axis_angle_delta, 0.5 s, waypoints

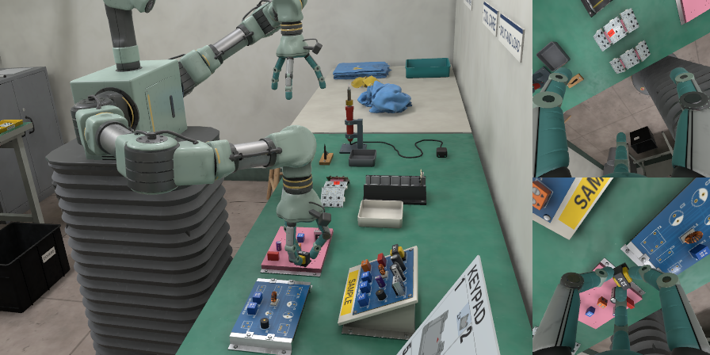R 526 -287 68, 0 0 -100, -96 -26 0, 25, tips 0 -20 146, 18 10 147, -17 10 147. L 417 212 311, 0 0 -100, 0 -100 0, 142, tips 0 82 147, 71 -41 147, -71 -41 147. Base. Camera 753 -1245 637, -27 89 -37, 96 26 -8

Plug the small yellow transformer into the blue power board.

right position: -0.3 -5.8 0.0; rotation: 0.00 0.00 -1.00 61.1; gripper: 0.9; thumb: 0.0 0.1 -0.1; index: -0.3 -0.2 -0.1; middle: 0.3 0.1 -0.1
left position: 0.0 0.0 0.0
base: 0.0 0.0 0.0
